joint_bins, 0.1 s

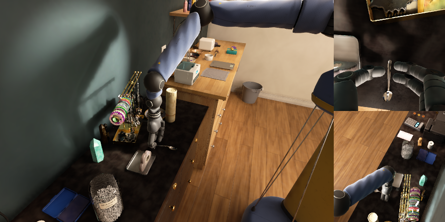R joints 90 49 -125 86 -56 4 -104, 769 -462 818, -2 2 -100, -63 -78 0, 19, tips 0 -22 159, 15 20 160, -15 20 160. Torso joints 837. Camera 1010 261 1540, -32 -77 -56, -93 37 3

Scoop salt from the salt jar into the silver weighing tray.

127 128 128 128 128 128 128 31 128 128 128 128 128 128 128 128 128 128
